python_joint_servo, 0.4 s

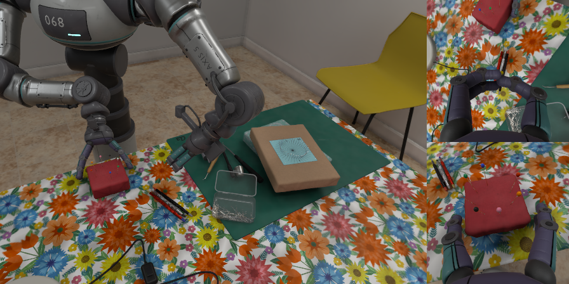R joints 49 -7 95 89 -1 71 -23, 337 159 20, 71 40 -57, 49 -87 1, 83, tips 0 -50 96, 8 50 97, -8 49 97. L joints 116 15 -41 72 -120 83 87, 363 317 93, 8 -57 -82, -87 36 -33, 0, tips 0 5 84, 8 -2 84, -8 -3 84. Torso joints 232. Camera 732 415 471, -76 -7 -64, -15 99 7
right.servo_j([0.848, -0.115, 1.651, 1.546, -0.020, 1.248, -0.406])
right.gripper.move(0.083)
right.move_thumb(0.000, -0.050, 0.096)
right.move_index(0.008, 0.050, 0.097)
right.move_middle(-0.008, 0.049, 0.097)
left.servo_j([2.027, 0.259, -0.715, 1.256, -2.088, 1.447, 1.519])
left.gripper.move(0.000)
left.move_thumb(0.000, 0.005, 0.084)
left.move_index(0.008, -0.002, 0.084)
left.move_middle(-0.008, -0.003, 0.084)
torso.move(0.232)

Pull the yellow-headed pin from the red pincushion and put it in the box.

right.servo_j([0.850, -0.070, 1.650, 1.716, -0.014, 1.375, -0.406])
right.move_index(0.008, 0.049, 0.097)
left.servo_j([1.979, 0.321, -0.727, 1.141, -2.206, 1.364, 1.301])
left.move_thumb(0.000, 0.003, 0.083)
left.move_index(0.008, -0.001, 0.083)
left.move_middle(-0.008, -0.002, 0.084)
